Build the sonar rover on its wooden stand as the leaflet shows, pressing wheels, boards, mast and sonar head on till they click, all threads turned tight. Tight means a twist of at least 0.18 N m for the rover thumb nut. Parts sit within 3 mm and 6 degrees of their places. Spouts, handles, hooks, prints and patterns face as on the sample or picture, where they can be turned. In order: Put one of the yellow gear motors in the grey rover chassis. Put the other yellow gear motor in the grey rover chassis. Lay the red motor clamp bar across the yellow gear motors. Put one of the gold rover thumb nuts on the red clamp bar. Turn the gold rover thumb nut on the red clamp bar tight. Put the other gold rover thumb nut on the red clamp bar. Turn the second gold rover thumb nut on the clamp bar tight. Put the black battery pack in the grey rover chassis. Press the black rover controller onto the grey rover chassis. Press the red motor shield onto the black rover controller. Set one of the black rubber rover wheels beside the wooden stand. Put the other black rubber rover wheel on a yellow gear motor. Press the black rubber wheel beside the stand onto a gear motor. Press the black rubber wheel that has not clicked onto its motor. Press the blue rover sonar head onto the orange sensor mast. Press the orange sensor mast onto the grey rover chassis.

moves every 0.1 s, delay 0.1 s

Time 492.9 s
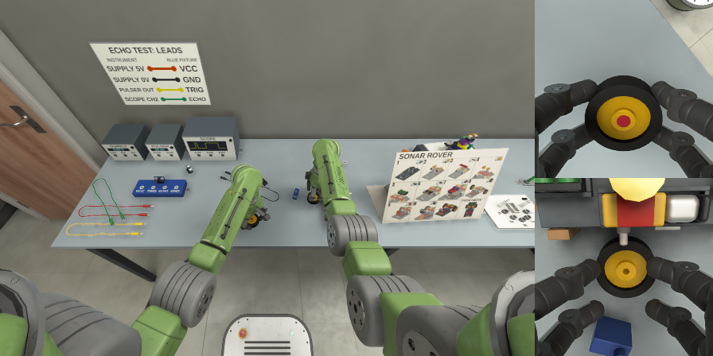C552 R551687378500600500501500400033t518475647i518525647m482525647r482476647e550619300 L485681343500600500429500429037t519527646i518473646m482472646r482527646e459616269 E500552

R508501498 Li503518494m503520494r503480494
R508502498 Li503518494m503520494r503480494
R508502499 Li503518494m503519494r503480494
R507501499 Li503518495m503519494r503480494
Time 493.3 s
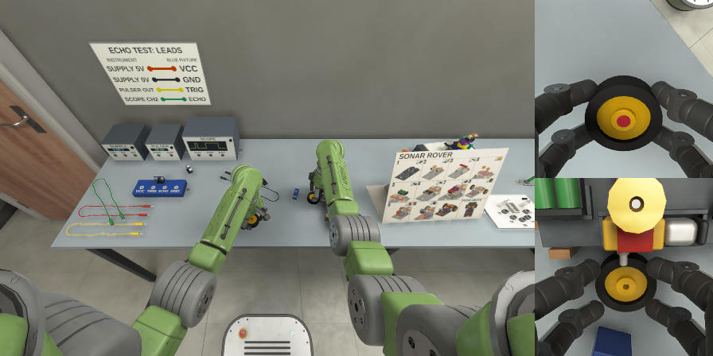C552 R554688378500600500501500400033t518475647i518525647m482525647r482476647e551619300 L485681343500600500429500429037t519527646i518473646m482472646r482527646e459616269 E500552

R507501499 Li503518495m503520494r503480494
R507501498 Li503518494m503520494r503480494
R506501498i500500499 Li503518494m503520494r503480494
Rt501500500i500499499 Li503518494m503520494r503480494
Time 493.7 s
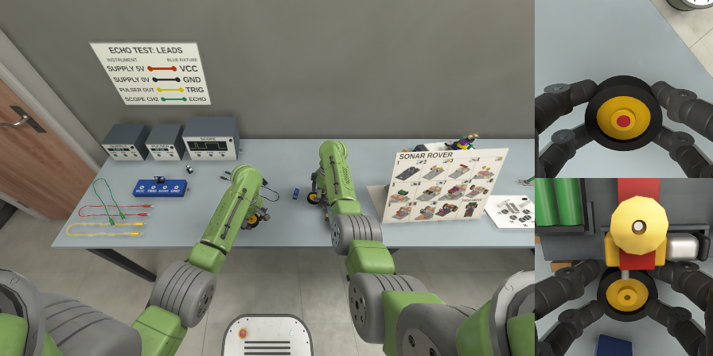C552 R556689378500600500500500400033t518475647i518525647m482525647r482476647e552619301 L485681343500600500429500429037t519527646i518473646m482472646r482527646e460616269 E500552

R505500499500500500500t501500499 Li503518494m503520494r503480494
Li503518495m503520494r503480494
Li503518495m503520494r503480494
R499498498i500500501 Li503518495m503520494r503480494
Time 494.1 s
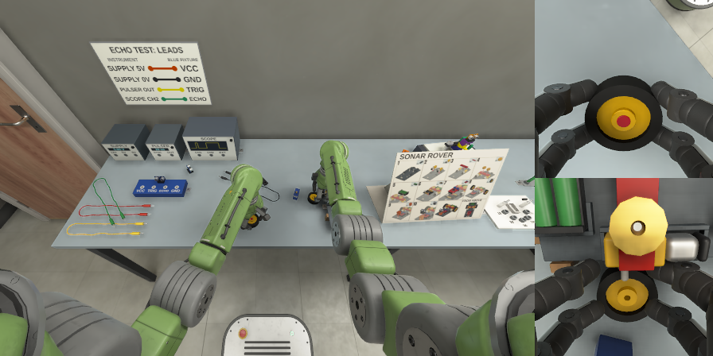C552 R556689378500600500500500400033t519476646i518525646m482525647r482476647e553619301 L485681343500600500429500429037t519527646i518473646m482472646r482527646e460616270 E500552

R493497498t501500501 Li503518494m503520494r503480494
R488496499t500500501 Li503518494m503520494r503480494
R486495499 Li503518494m503520494r503480494
R486495499 Li503518494m503520494r503480494
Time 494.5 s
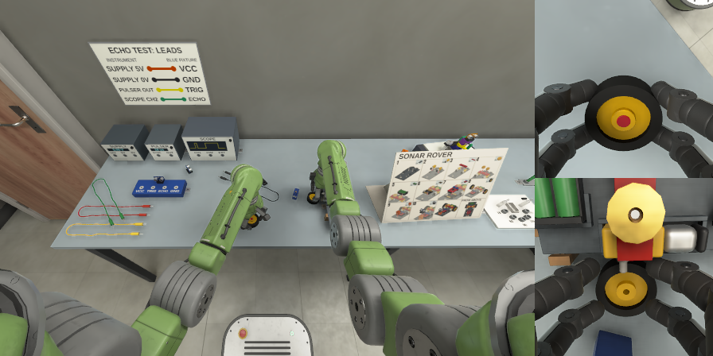C552 R552688378500600500500500400033t519475647i518525647m482525647r482476647e550619300 L484681343500600500429500429037t519527646i518473646m482472646r482527646e459616269 E500552

R488496499 Li503518495m503520494r503480494
Li503518495m503520494r503480494
Li503518495m503520494r503480494
R500499499 Li503518494m503520494r503480494
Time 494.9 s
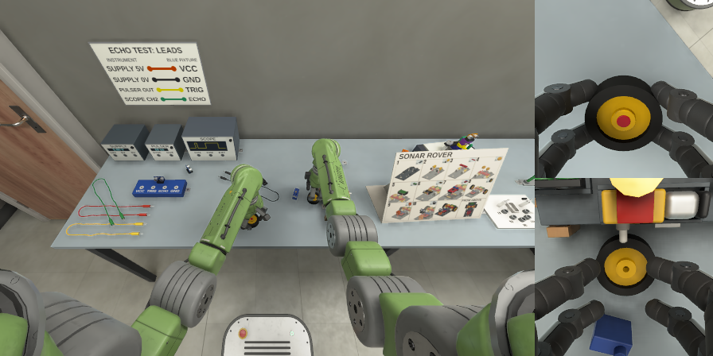C552 R549687378500600500500500400033t519475647i518525647m482525647r482476647e549619300 L485681343500600500429500429037t519527646i518473646m482472646r482527646e460616269 E500552

Li503518494m503520494r503480494
Li503518494m503520494r503480494
R499495499 Li503518495m503520494r503480494
R499490498 Li503518495m503520494r503480494
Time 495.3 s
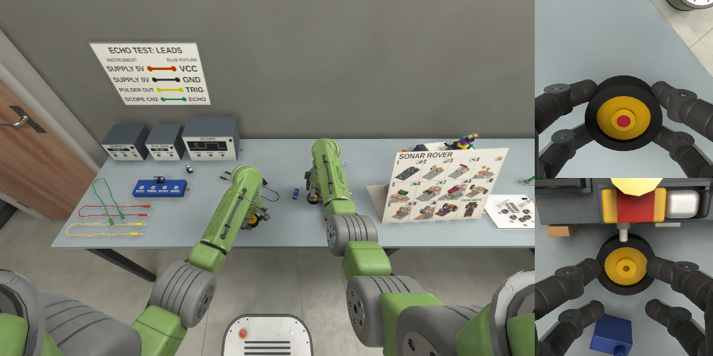C552 R549687378500600500500500400033t519475647i518525647m482525647r482476647e549619300 L485681343500600500429500429037t519527646i518473646m482472646r482527646e459616269 E500552

R499485498 Li503518495m503520494r503480494
R500484499 Li503518494m503520494r503480494
R500486499 Li503518494m503520494r503480494
R500489499 Li503518494m503520494r503480494
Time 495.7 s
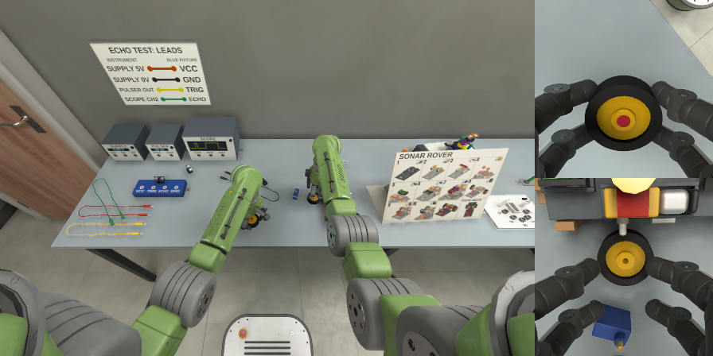C552 R549681378500600500500500400033t519475647i518525647m482525647r482476647e549618300 L485681343500600500429500429037t519527646i518473646m482472646r482527646e459616269 E500552

R500494499 Li503518495m503520494r503480494
Li503518495m503520494r503480494
Li503518495m503520494r503480494
Li503518494m503520494r503481494
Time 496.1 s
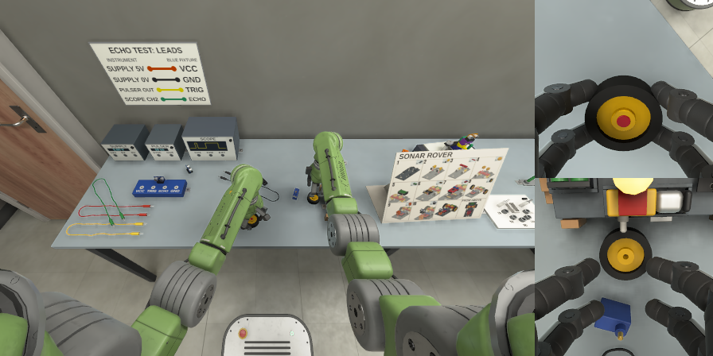C552 R549679378500600500500500400033t519475647i518525647m482525647r482476647e549617300 L485681343500600500429500429037t519527646i518473646m482472646r482527646e459616269 E500552

R499498498500501501500t500498500i500502500m500502500r500497500 L501499500i503518494m503520494r503481494
R498492496502502507500t500492500i500508500m500508500r500492500 L507498503499504498500i503518494m503520494r503480494
R496485493504505515500t500487500i500513500m500513500r500487500 L515497508498510495500i503518495m503520494r503480494
R491480486506508525500t500484500i500517500m500517500r500483500 L523496513498519490500i503518495m503520494r503480494
R486479480506510533500t500487500i500514500m500514500r500486500 L529495516498527486500i503518495m503520494r503480494
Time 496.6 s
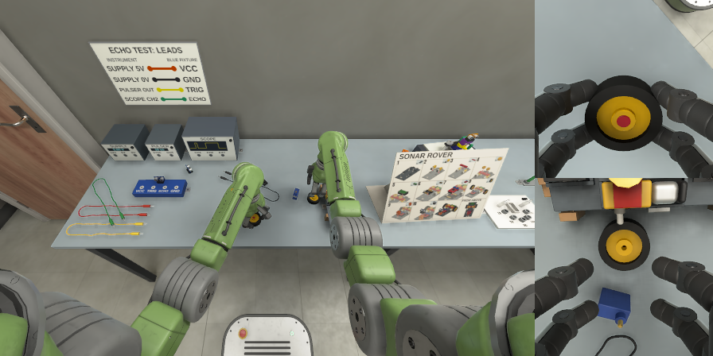C552 R548677377490599503497503400047t519468647i518531647m482531647r482469647e551618297 L488681344503600498425501434037t519527646i518473646m482472646r482527646e461615272 E500552

R481481474505511538500 L530494517499531483500i503518494m503520494r503481494
R477485472504511540500 L529494517501532482500i503518494m503520494r503481494
R474489472503510539500 L527495516503532481500i503518494m503520494r503481494
R473492473502508537500 L527495516504531480500i503518495m503520494r503480494
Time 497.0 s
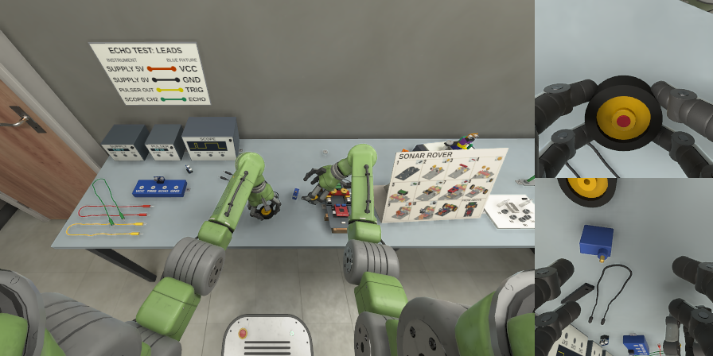C552 R538668366441579517478504403073t519455647i518545647m482545647r482456647e557625279 L502679352525596490406522475037t519527646i518473646m482472646r482527646e463613286 E500552

R477494478501505529500 L527495517505529480500i503518495m503520494r503480494
R482496485500503520500 L528495517506526481500i503518495m503520494r503480494
R489497492500502511500 L525496514506520485500i503518494m503520494r503481494
L519497510505512490500i503518494m503520494r503481494
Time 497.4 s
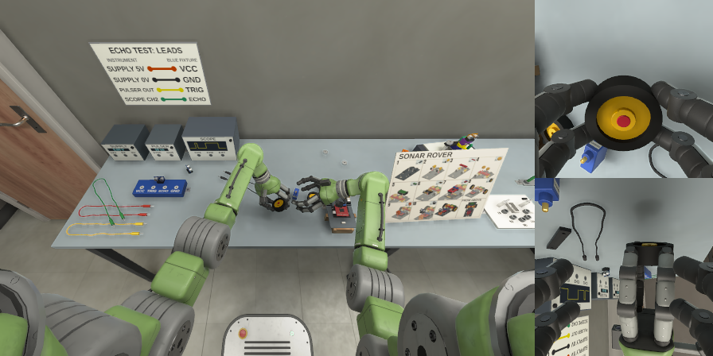C552 R529665359419554523471496404073t519455647i518545647m482545647r482455647e557630271 L514677359545588482413547514037t519527646i518473646m482472646r482527646e466611298 E500552

R499499498 L510498505503506495500i503518494m503520494r503481494
Li503518495m503520494r503480494
Li503518495m503520494r503480494
L498499498i503518495m503520494r503480494
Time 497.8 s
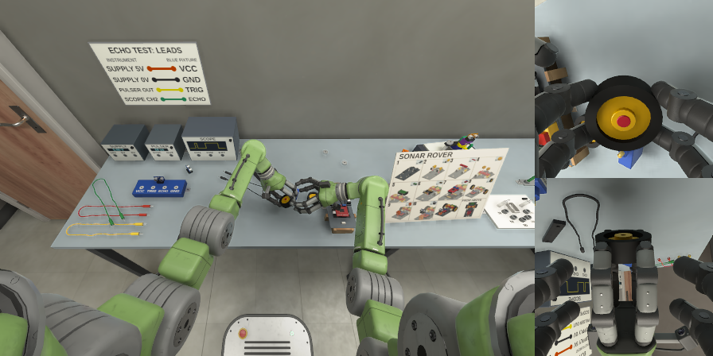C552 R528665359418552523470495405073t519455647i518545647m482545647r482455647e557630270 L518676361549585481418552523037t519527646i518473646m482472646r482527646e466611300 E500552

Li503518494m503520494r503481494
Li503518494m503520494r503481494
R499500499 Li503518494m503520494r503481494
L499499499i503518495m503520494r503480494
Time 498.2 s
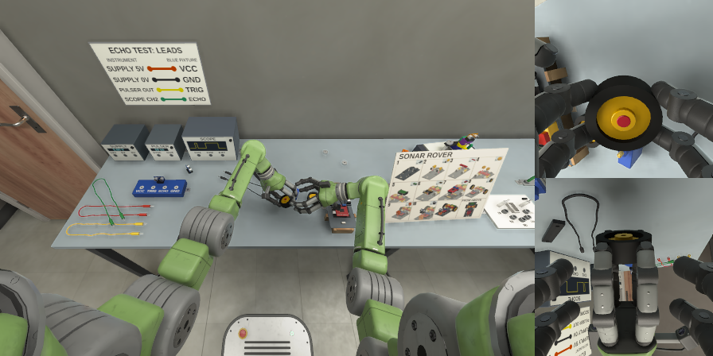C552 R528665359418552523470495405073t519455647i518545647m482545647r482455647e557630270 L518676361549585481418552523037t519527646i518473646m482472646r482527646e466611299 E500552

R499500499 Li503518495m503520494r503480494
Li503518495m503520494r503480495
L499499499i503518495m503520494r503481495
Li503518495m503520494r503480494
R496501500 Li503518495m503520494r503480494
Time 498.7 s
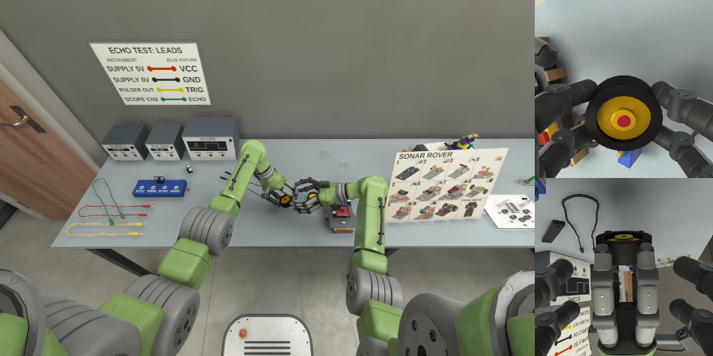C552 R528665359418552523470495405073t519455647i518545647m482545647r482455647e557630270 L518676361549585481418552523037t519527646i518473646m482472646r482528646e466611300 E500552

R491503501 L499499499i503518495m503520494r503480494
R486506502500499499500 Li503518495m503520494r503480494
R483508503 Li503518495m503520494r503480494
R482509504 Li503518495m503520494r503480494
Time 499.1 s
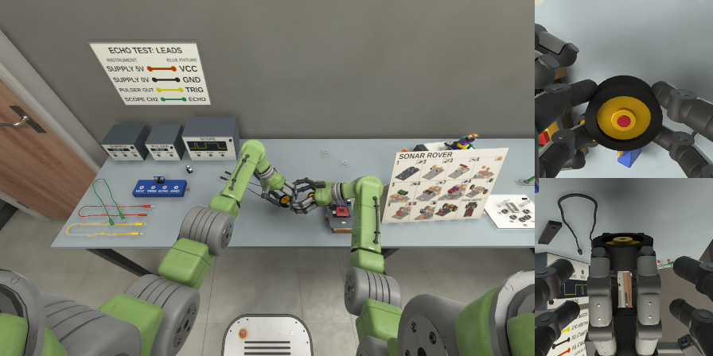C552 R523668360418552522471495404073t519455647i518545647m482545647r482455647e556630271 L518676361549585481418552523037t519527646i518473646m482472646r482528646e466611300 E500552

R483510504 Li503518495m503520494r503480494
R485508503 Li503518495m503520494r503480494
R488507501 Li503518495m503520494r503480494
R492504500 Li503518495m503520494r503480494
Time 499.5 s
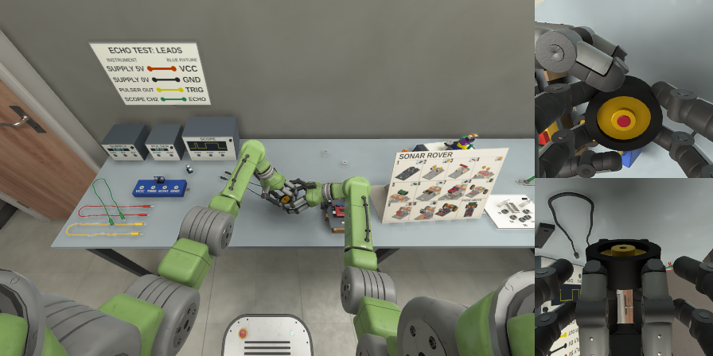C552 R517672362418553522471495404073t519455647i518545647m482545647r482455647e554631272 L518676361549585481418552523037t519527646i518473646m482472646r482528646e466611299 E500552

Li503518495m503520494r503480494
Li503518495m503520494r503480494
Li503518495m503520494r503480494
Li503518495m503520494r503480494
Li503518495m503520494r503480494
Rt500510500i500491500 Li503518495m503520494r503480494
Ri500488500 Li503518495m503520494r503480494
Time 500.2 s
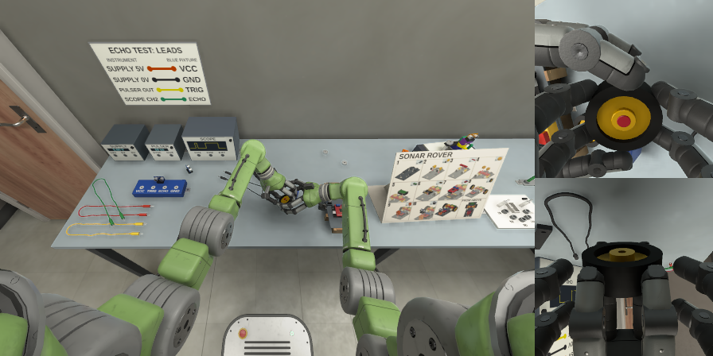C552 R517672362418553522471495404073t519455647i518545647m482545647r482455647e554632272 L518676361549585481418552523037t519527646i518473646m482472646r482528646e466611299 E500552

Ri500488500 Li503518495m503520494r503480494
Ri500489500 Li503518495m503520494r503480494
Rt500502500i500490500 Li503518495m503520494r503480494
Rt499503499i500488498 Li503518495m503520494r503480494
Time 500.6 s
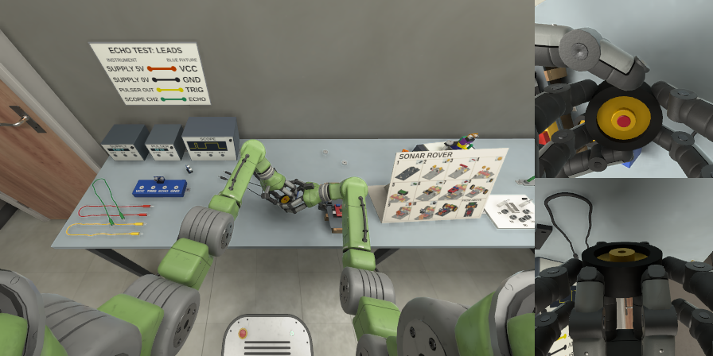C552 R517672362418553522471495404053t519464647i518533648m482545647r482455647e554632272 L518676362549585481418552523037t519527646i518473646m482472646r482528646e466611300 E500552

Rt499505499 Li503518495m503520494r503480494
Rt499506498 Lt499488497i503518495m503520494r503480494
Rt499507498 Li503518495m503520494r503480494
Rt500508498 Li503518495m503520494r503480494
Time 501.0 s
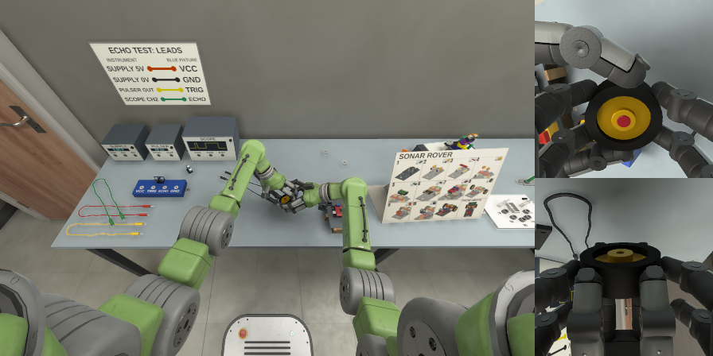C552 R517672362418553522471495404051t518465646i518532648m482545647r482455647e554632272 L518676362549585481418552523038t518527646i518473646m482472646r482528646e466611300 E500552

Rt501509499 Li503518495m503520494r503480494
Li503518495m503520494r503480494
Li503518495m503520494r503480494
Li503518495m503520494r503480494
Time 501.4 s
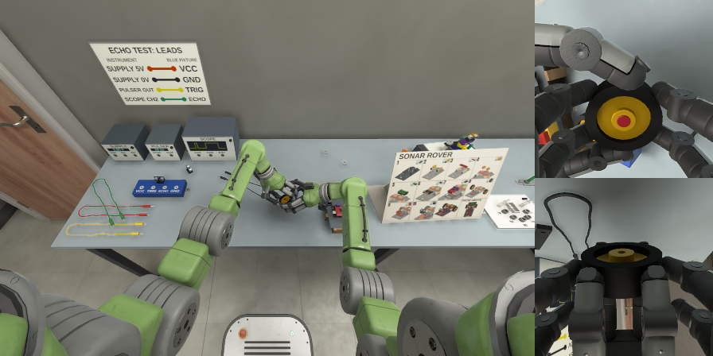C552 R517672362418553522471495404051t519466646i518533648m482545647r482455647e554632272 L518676361549585481418552523038t518527646i518473646m482472646r482528646e466611299 E500552

Li503518495m503520494r503480494
R500499499 Li503518495m503520494r503480494
Li503518495m503520494r503480494
Li503518495m503520494r503480494
Li503518495m503520494r503480494
R500498499 Li503518495m503520494r503480494
Li503518495m503520494r503480494
Lt500494499i502509498m502510498r502490498
R500499499 Lt500501500i500501500m500501500r500500501
Li500499500m500499500r500501500
Lt500502500i500499500m500499500r500501500
Lt500502500i500498500m500499500r500502500
Lt500503500i500498500m500498500r500503500
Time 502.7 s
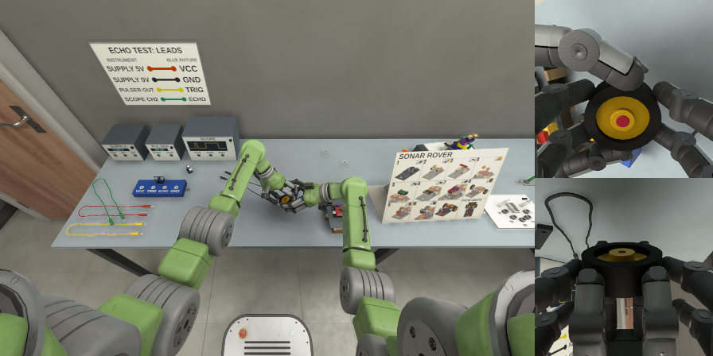C552 R517672362418552522471495404051t519466646i518533648m482545647r482455647e554632272 L518676361549585481418552523043t518529646i518470646m482469647r482530647e466611299 E500552

Lt500507500i500492500m500493500r500508500
Li500491500m500493500r500507500
Li500494500r500504500
Li500498500m500499500
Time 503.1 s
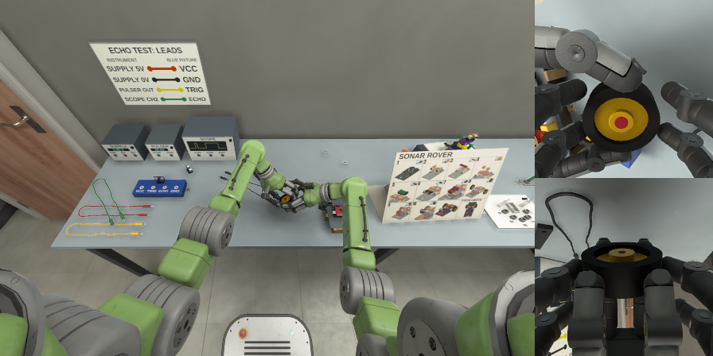C552 R517672362418553522471495404051t519466646i518533647m482545647r482455647e554632272 L518676361549585481418552523057t518536646i518463646m482462647r482537647e466611299 E500552

L498496500t500501500
L495490501
L490483502
L487477503
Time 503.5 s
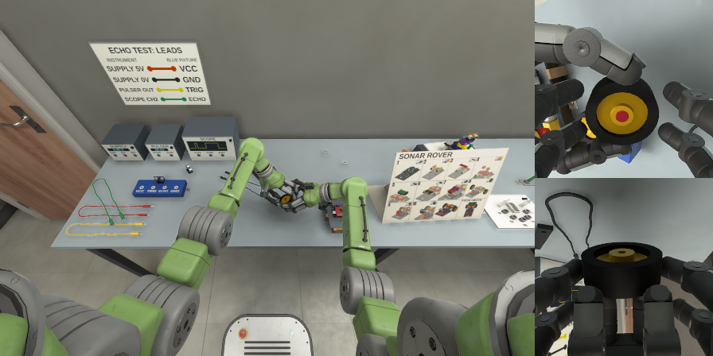C552 R517672362418553522471495404051t519466646i518533647m482545647r482455647e554632272 L516674362549585481418552523058t518536646i518463646m482463647r482537647e466610300 E500552

L485474504
L484474505
L487477504
L490482503
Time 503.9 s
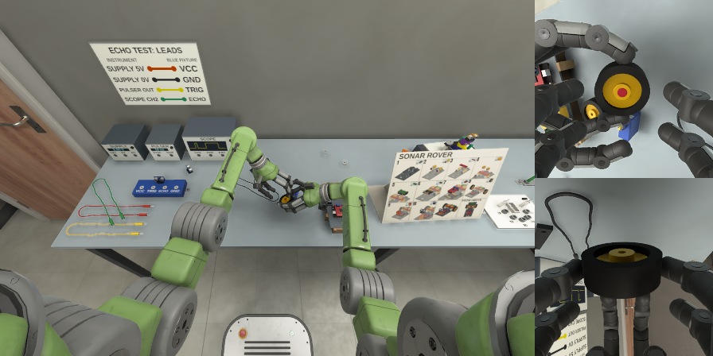C552 R517672362418553522471495404051t519466646i518533647m482545647r482455647e554632272 L510663365549585481418552523058t518536646i518463646m482463647r482537647e463605300 E500552

L494490501
L497495500
hold
hold
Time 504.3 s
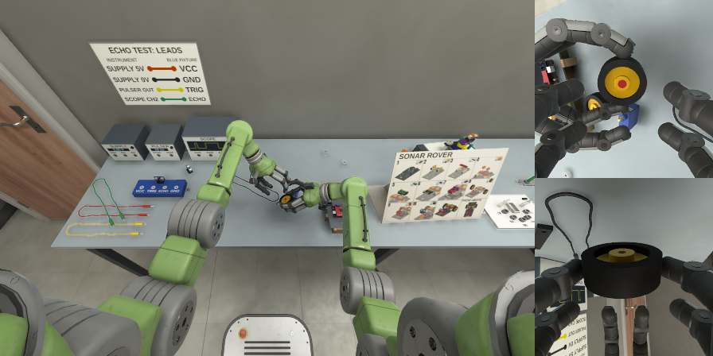C552 R517672362418553522471495404051t519466646i518533647m482545647r482455647e554632272 L508660365549585481418552523058t518536646i518463646m482463647r482537647e462603301 E500552

hold
hold
hold
L500499498
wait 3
R509497499
R521494500
R536490502499501500500
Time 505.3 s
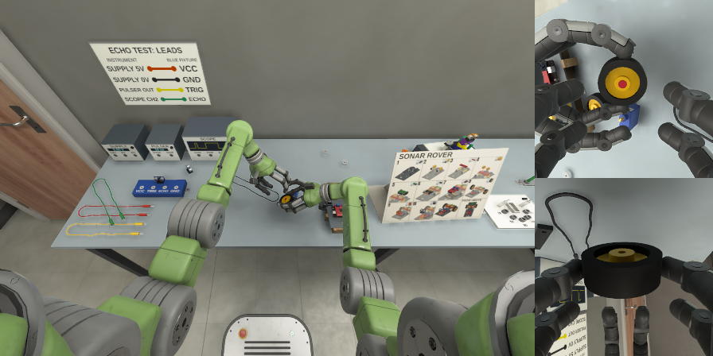C552 R519671362418553522471495404051t519466646i518533647m482545647r482455647e556631272 L509660365549585481418552523058t518536646i518463646m482463647r482537647e462604301 E500552

R546488504495504500500
R550486505485512498500
R547487505474521496500e513489510 Le500499502
R540487505469527496500
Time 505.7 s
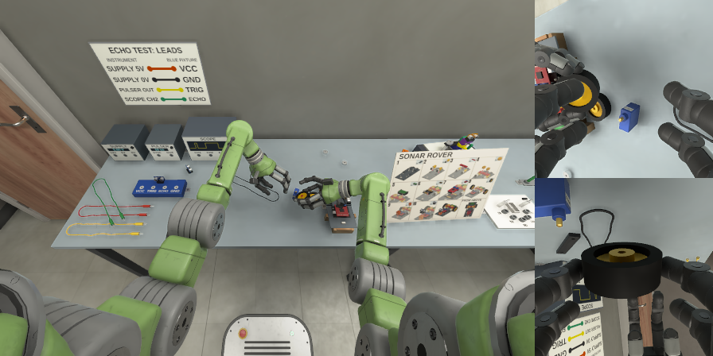C552 R538667364421557524460483410051t519466646i518533647m482545647r482455647e561627276 L508660365549585481418552523058t518536646i518463646m482463647r482537647e462603301 E500552

R533488505469530496500
R528490506470531496500
R526491506471532496500
R524492506473534497500
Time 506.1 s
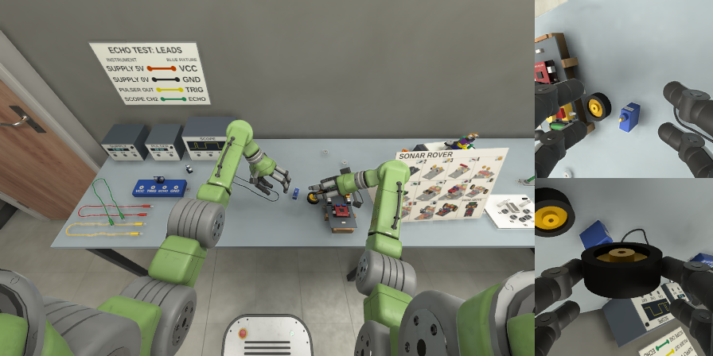C552 R552663367435572526428454449051t519466646i518533647m482545647r482455647e563621279 L509660365549585481418552523058t518536646i518463646m482463647r482537647e462603301 E500552

R523493506475536497500
R522495506477537497500
R521495506479537497500
R520497506481538497500
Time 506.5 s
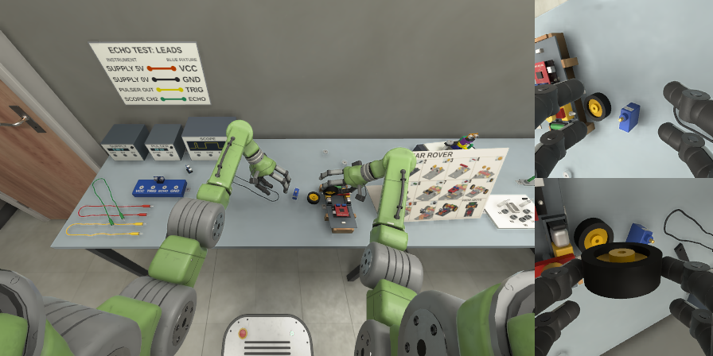C552 R561661369450582527414448501051t519466646i518533647m482545647r482455647e564617280 L508660365549585481418552523058t518536646i518463646m482463647r482537647e462603301 E500552

R521499506483539497500
R522501506485541497500
R523503506486542497500
R524504506489542497500
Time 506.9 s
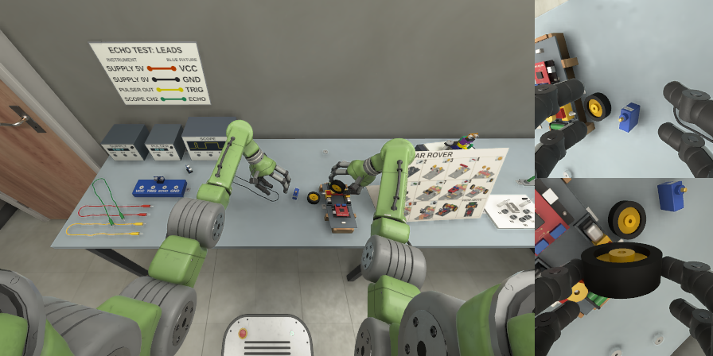C552 R572662372472592528434461564051t519466646i518533647m482545647r482455647e563612283 L509660365549585481418552523058t518536646i518463646m482463647r482537647e462603301 E500552

R526506506491541497500
R529510506493541497500
R530512506495538497500
R527511505498528497500
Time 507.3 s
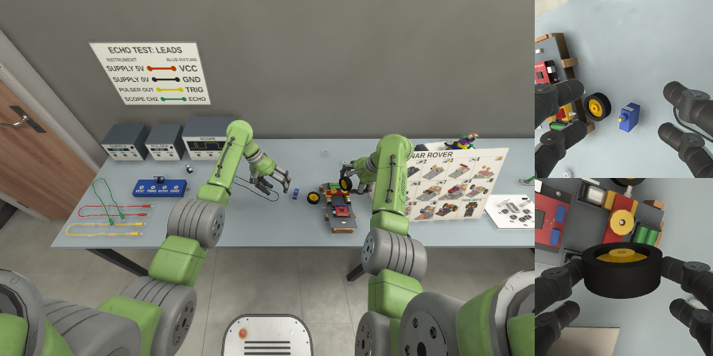C552 R585665376491596526481473594051t519466646i518533647m482545647r482455647e564610287 L509660365549585481418552523058t518536646i518463646m482463647r482537647e462603301 E500552

R521509503499516498500
R512505501500507499500
hold
hold
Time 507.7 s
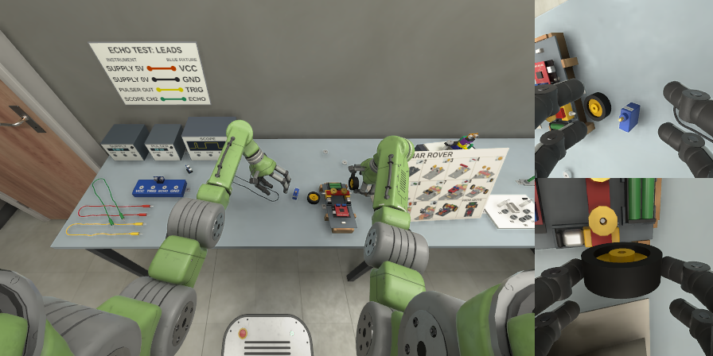C552 R592669377499597526501474597051t519466646i518533647m482545647r482455647e566610288 L508660365549585481418552523058t518536646i518463646m482463647r482537647e462603300 E500552

hold
hold
hold
hold
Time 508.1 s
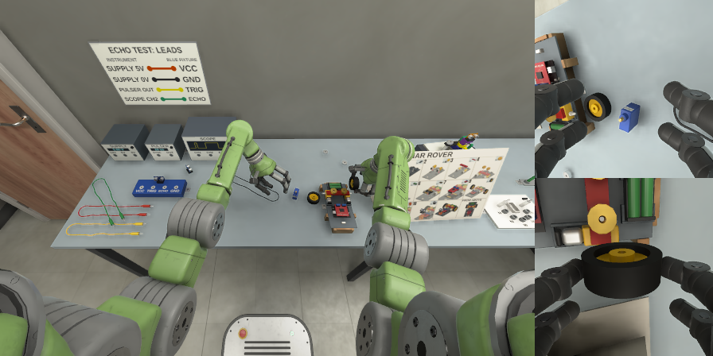C552 R592669377499597526500474597051t519466646i518533647m482545647r482455647e566610288 L508660365549585481418552523058t518536646i518463646m482463647r482537647e462603301 E500552

R498499499
hold
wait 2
R506502499
R513506499500499500500
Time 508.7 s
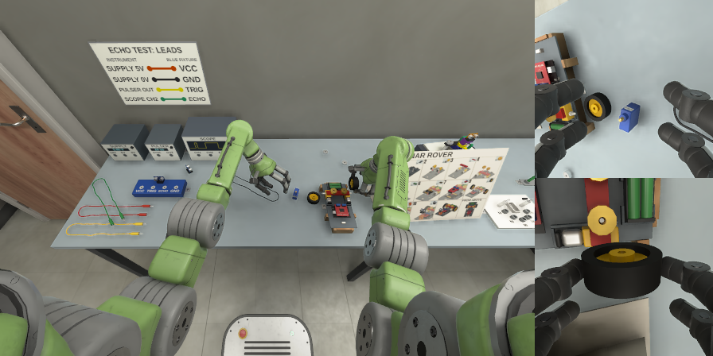C552 R593669377499597526500474597051t519466646i518533647m482545647r482455647e566610288 L509660365549585481418552523058t518536646i518463646m482463647r482537647e462603301 E500552

R519513499500499499500
R520519500
R513525499
R504526499
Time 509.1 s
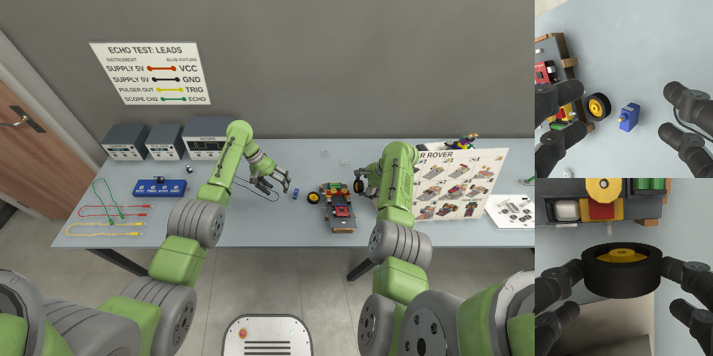C552 R600677377499597525499475597051t519466646i518533647m482545647r482455647e569612290 L508660365549585481418552523058t518536646i518463646m482463647r482537647e462603301 E500552

R498524499
R497520499
R496514499
R495508499
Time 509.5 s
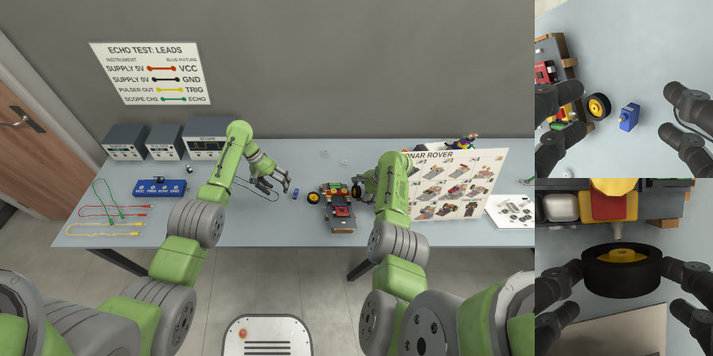C552 R600686377499597525499475597051t519466646i518533647m482545647r482455647e570614291 L508660365549585481418552523058t518536646i518463646m482463647r482537647e462603301 E500552

R496503499
hold
hold
hold
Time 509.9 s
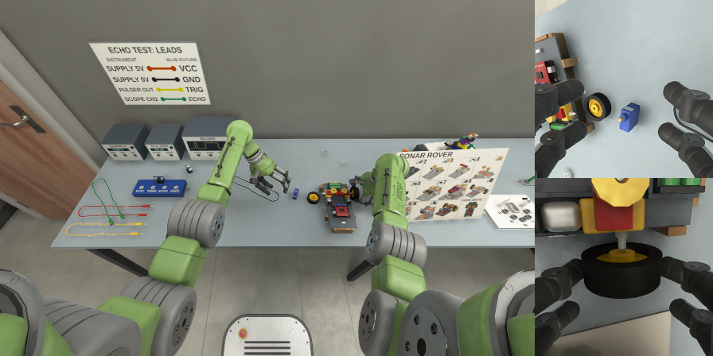C552 R599687377499597526499474597051t519466646i518533647m482545647r482455647e569615291 L508660365549585481418552523058t518536646i518463646m482463647r482537647e462603301 E500552

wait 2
R498498499500499500500
R496498499
R495498499
R494499499
R494499499
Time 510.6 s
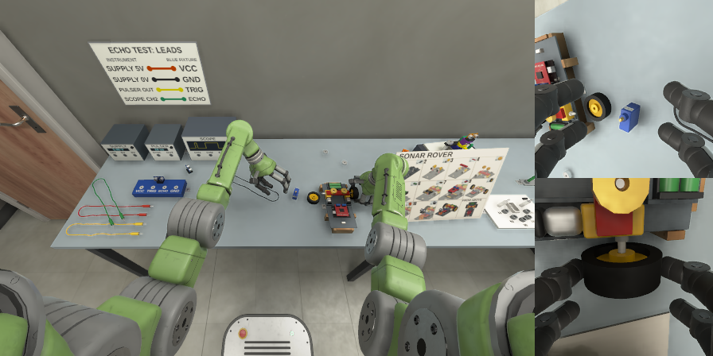C552 R598687377499597526498474597051t519466646i518533647m482545647r482455647e568615290 L508660365549585481418552523058t518536646i518463646m482463647r482537647e462603301 E500552

R494499499
R495498498
hold
R498499499
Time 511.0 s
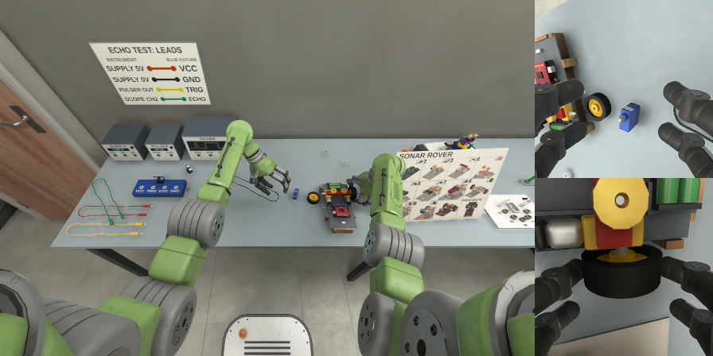C552 R596687377499597526498474597051t519466646i518533648m482545647r482455647e568615290 L508660365549585481418552523058t518536646i518463646m482463647r482537647e462603301 E500552

hold
hold
Rt499500500i500492499
Rt500500501i500497500
Rt501500500i500501500
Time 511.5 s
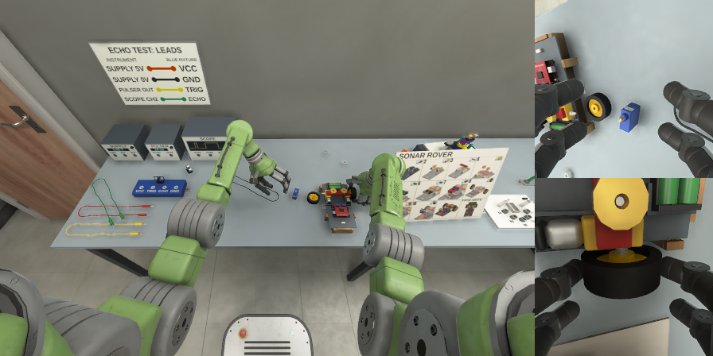C552 R596687378499597526498474597052t518464647i518532648m482545647r482455647e568615290 L508660365549585481418552523058t518536646i518463646m482463647r482537647e462603301 E500552

Rt501500500i500502500m500502500r500498500
Rt500500499m500501500r500499500
Rm500499500r500501500
Rm500497500r500503500
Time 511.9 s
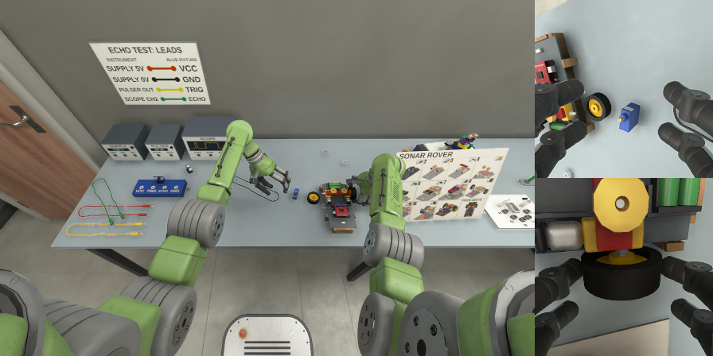C552 R596687377499597526498474597055t519463646i518534648m482546647r482455647e568615290 L508660365549585481418552523058t518536646i518463646m482463647r482537647e462603301 E500552

Rm500496500r500504500
Rm500496500r500504500
R504498499m500496500r500504500
R509498499
